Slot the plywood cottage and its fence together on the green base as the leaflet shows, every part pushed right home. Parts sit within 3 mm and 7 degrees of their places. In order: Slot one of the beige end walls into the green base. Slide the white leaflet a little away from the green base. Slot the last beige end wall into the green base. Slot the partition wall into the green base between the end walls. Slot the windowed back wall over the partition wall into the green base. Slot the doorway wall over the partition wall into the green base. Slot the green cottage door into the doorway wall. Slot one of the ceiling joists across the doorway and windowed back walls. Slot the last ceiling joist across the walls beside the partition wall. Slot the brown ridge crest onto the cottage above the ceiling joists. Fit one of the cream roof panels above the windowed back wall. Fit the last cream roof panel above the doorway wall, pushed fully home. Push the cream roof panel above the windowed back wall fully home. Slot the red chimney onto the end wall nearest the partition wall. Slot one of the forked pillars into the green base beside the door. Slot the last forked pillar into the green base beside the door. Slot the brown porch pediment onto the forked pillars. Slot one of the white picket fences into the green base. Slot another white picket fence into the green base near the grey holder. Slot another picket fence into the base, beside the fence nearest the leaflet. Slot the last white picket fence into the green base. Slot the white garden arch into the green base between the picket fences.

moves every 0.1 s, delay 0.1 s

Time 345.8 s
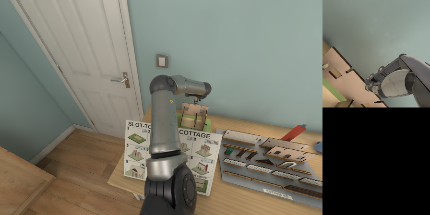C540 R559611400502600503525496597000t512534605i519540605m505541604r492534552e500543332 E425540

R497505500t503522490i498492496m499491496r500500499
R497506500t504526487i497490495m499490494r500500498
R496507500t504524488i497492496m498491495
R497508500t503517492i498496498m499494497r500501498
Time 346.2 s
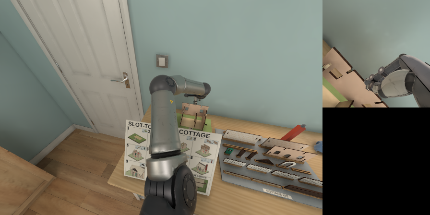C540 R559611401503600504525496597000t512536604i520537604m505539603r492534551e500543332 E425540

R497509500t505527485i496490494m498487493r500501498e500505502
R498510500i495490495m498487494e500506503
Ri495488494r500501498
R501508499
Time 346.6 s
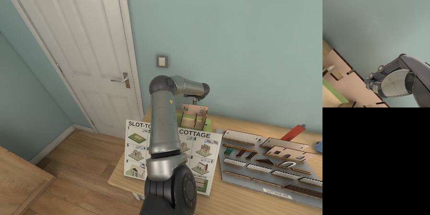C540 R558612401503600504525496597000t512537604i520539604m505538603r492535549e500543333 E425540

hold
hold
R501501499r500500499
R501494499
R502483499500499500500
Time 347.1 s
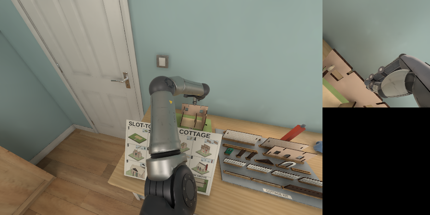C540 R558612401502600504525496597000t512537604i519537604m505537603r492536547e500544333 E425540

R502472497501497498500r500500501
R504465493503494496500t501508497i499500500m500500499r500499502e496489494
R508464490504490493500r500499503e498489494
R514471488505487491500t502511496i499499499m500499499
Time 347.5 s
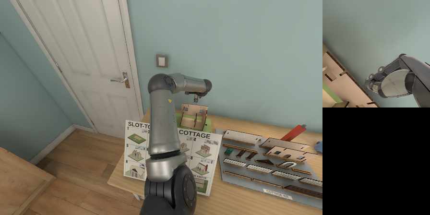C540 R559605400504600504522495597000t512537604i519538604m505537604r492536548e499541330 E425540

R517479488505486491500t503521490i497491496m499492495
R514489491504490493500t503524488i496489495m499490494r500500499
R507495495t503521489i496490495m499491494r500501498
Rt500503499i499500500m499500500
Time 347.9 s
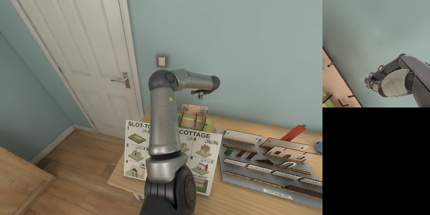C540 R564597397513599511506488599000t513539603i521539605m506540604r492535550e500537329 E425540

Rt500499500i499503501m499501501
Rt500497500i500503501m500502501r500499501
Rt501499499i500501500r500499503
Rt501501499i500499500m499500500
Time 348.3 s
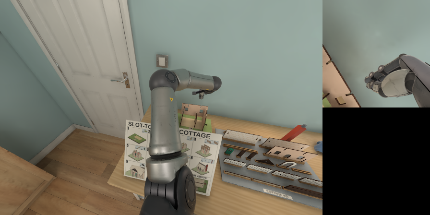C540 R565597396514598512505487599000t513538603i521541605m504541605r492536548e501537328 E425540

Rt503499500i501503501m499501500
Rt520509496i505523503m500512505r500498506
Rt535520487i506549497m499544507r499503529
Rt537532475i504567481m501572493r496535549
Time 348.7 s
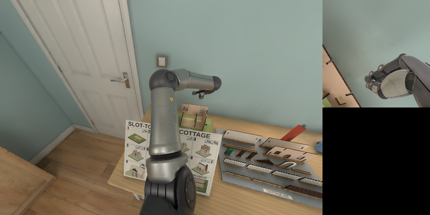C540 R565597396514598512505487599000t517538603i522547607m504544606r492534552e501537329 E425540

Rt522537467i499557476m499572478r494581532
Rt503534467i498533480m500546477r495585505
Rt495521480i496512490r496559482
Rt497508491i496499501
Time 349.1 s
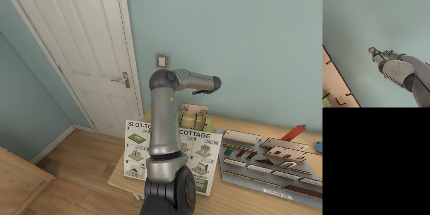C540 R565597396514598512505487599030t555576572i525615588m503621594r486600598e501537329 E425540

Rt498497504i492481515m500482511r500499501
Rt495483511i490454522m500440512r502459517
Rt485471511i493434517m501416486r505423502
Rt474462502i497441506m502432461r506422470
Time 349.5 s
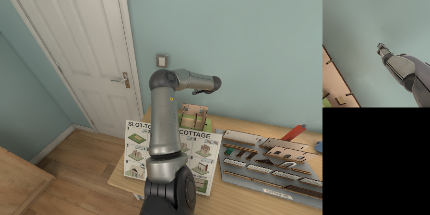C540 R565597396514598512505487599010t549580568i517600599m503605603r486611591e501537329 E425540

Rt476468495i501463498m502467459r504452455
Rt483478495i501485497m501493478
Ri500495499m500499493
Ri500496499
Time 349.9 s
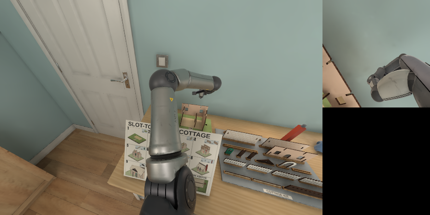C540 R565597396514598512505487599000t523542570i514543606m505537565r491534559e501537329 E425540

R502498497501497499500t499499499i500499500
R507497495503493497500t499499499i500498499
R512497492505489494500t499499499
R517498491507487492500
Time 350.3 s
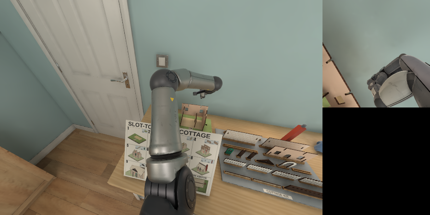C540 R566597396514598514502486599000t520538569i514541605m505537563r491534556e502536328 E425540

R518502492508485491500t499500499i500501501e519504502
R519506494509484491500i500501500e522508504
R516512496508484492500t499500500e522512506
R513518497508486493500i500501500
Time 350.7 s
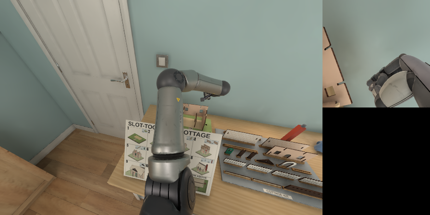C540 R572597394520595525483478596000t518537567i515539604m505537563r491534556e508536329 E425540

R508521498506489495500i500499500
R504520499504493497500
R501514499503496498500i500499500
R499507499i500501500
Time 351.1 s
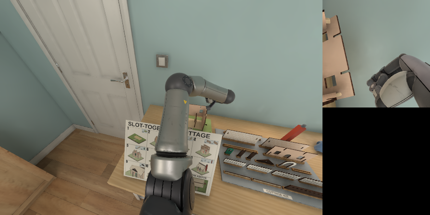C540 R576604394522591535468473591000t518537568i515539604m505537563r491534556e514541330 E425540

hold
hold
hold
R499500500i500501500
R500502501
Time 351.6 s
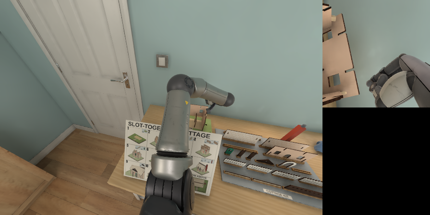C540 R576606394522590537467472590000t518537568i515538604m505537563r491534556e515542331 E425540

R500504501i500501500
R500504502i499503501
R500504502
R499504501
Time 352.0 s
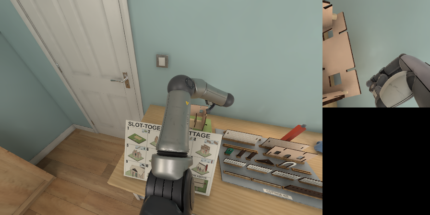C540 R577607394522590537467472590000t518536568i515538604m505537563r491534556e516542331 E425540

R499505500i500501500
R499505500i500501500
R499505500
R499505499i500501501
